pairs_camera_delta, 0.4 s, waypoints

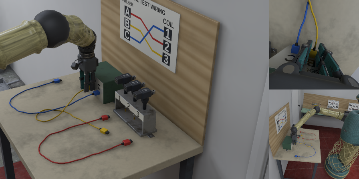R -211 -16 1851, -3 87 49, -54 -43 72, 22. Camera 961, 2 -87 -49

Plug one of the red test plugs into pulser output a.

position x=-3 y=-4 z=-5 rotation rx=+0.5 ry=+0.0 rz=-0.1 grip=+14
